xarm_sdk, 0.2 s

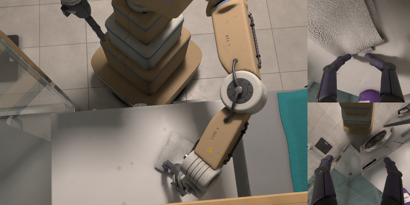R 283 26 1068, 0 0 -100, 0 100 0, 126, tips 0 -74 146, 0 74 147. L 449 504 875, 14 -22 -97, 34 93 -16, 34, tips 0 24 146, 0 -27 148. Camera 495 472 1935, -18 -15 -97, -65 76 0
right.set_servo_cartesian([282.8, 25.8, 1067.9, -179.9, -0.1, -180.0])
right.set_gripper_position(850)
right.move_thumb(0.0, -74.4, 146.1)
right.move_index(0.0, 73.6, 146.7)
left.set_servo_cartesian([449.5, 504.2, 874.6, -170.4, 11.5, 161.9])
left.set_gripper_position(231)
left.move_thumb(0.0, 23.7, 146.1)
left.move_index(0.0, -27.1, 147.8)

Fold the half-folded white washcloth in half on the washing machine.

right.set_servo_cartesian([282.9, 25.8, 1067.8, -179.9, -0.1, -180.0])
left.set_servo_cartesian([449.1, 504.0, 879.6, -170.5, 11.5, 161.9])
left.set_gripper_position(249)
left.move_thumb(0.0, 25.7, 146.1)
left.move_index(0.0, -28.1, 146.8)
